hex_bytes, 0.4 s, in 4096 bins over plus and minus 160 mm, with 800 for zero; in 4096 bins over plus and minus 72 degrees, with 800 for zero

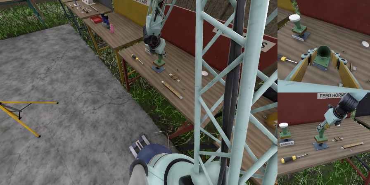R 202 526 768, 40 76 52, 79 0 -61, 62. Camera 710, 0 84 55, 100 0 0

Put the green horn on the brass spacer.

8057FC7F9800800800834
